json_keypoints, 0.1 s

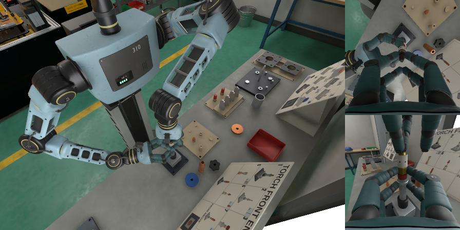R 356 -49 139, 53 85 0, 85 -53 -1, 10, tips 19 -13 130, 19 13 131, -19 14 131, -19 -13 131. L 371 -58 206, 0 0 -100, 75 66 0, 7, tips 18 10 131, 19 -13 130, -19 -5 128, -19 6 128. Base. Camera 621 -243 782, -47 39 -79, 70 72 -6
{"right": {"points": [292.6, -151.0, 138.1, 343.4, -41.3, 138.7, 368.8, -57.1, 138.5], "thumb": [18.6, -13.2, 130.3], "index": [18.6, 12.9, 130.8], "middle": [-18.6, 13.7, 130.8], "ring": [-18.6, -13.2, 131.0]}, "left": {"points": [371.9, -58.0, 326.3, 381.6, -48.8, 206.3, 361.4, -66.7, 206.3], "thumb": [18.4, 10.1, 130.7], "index": [18.6, -13.1, 130.5], "middle": [-18.6, -5.1, 128.3], "ring": [-18.6, 5.6, 128.4]}, "base": [0.0, 0.0, 0.000]}

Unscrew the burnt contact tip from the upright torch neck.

{"right": {"points": [291.7, -151.8, 138.7, 346.7, -44.7, 138.7, 363.7, -55.3, 138.6], "thumb": [18.6, 10.6, 118.6], "index": [18.6, -27.7, 99.0], "middle": [-18.6, -27.2, 100.4], "ring": [-18.6, 27.3, 98.5]}, "left": {"points": [375.6, -50.3, 326.8, 378.4, -40.5, 206.8, 372.4, -59.6, 206.7], "thumb": [18.3, -2.5, 125.2], "index": [18.6, 5.4, 121.0], "middle": [-18.6, 7.4, 121.3], "ring": [-18.6, -6.9, 121.4]}}
